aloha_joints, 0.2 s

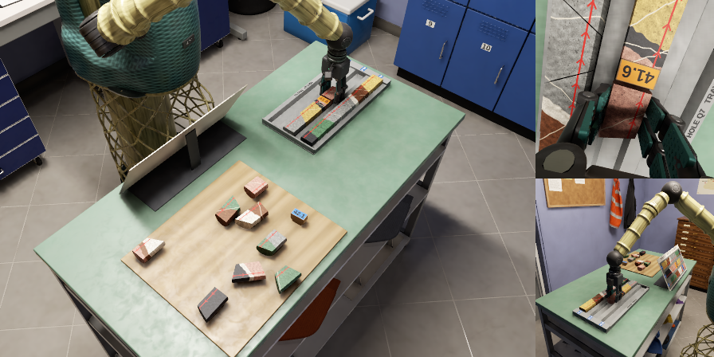R joints 129 -9 39 96 -37 -44 160, 673 183 42, 0 0 -100, -99 15 0, 47. Torso joints 610. Base. Camera 1223 -1081 1210, -35 54 -77, 84 54 0
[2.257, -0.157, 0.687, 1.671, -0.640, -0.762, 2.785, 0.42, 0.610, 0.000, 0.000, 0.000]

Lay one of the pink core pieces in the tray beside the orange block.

[2.252, -0.150, 0.686, 1.673, -0.639, -0.757, 2.780, 0.53, 0.610, 0.000, 0.000, 0.000]
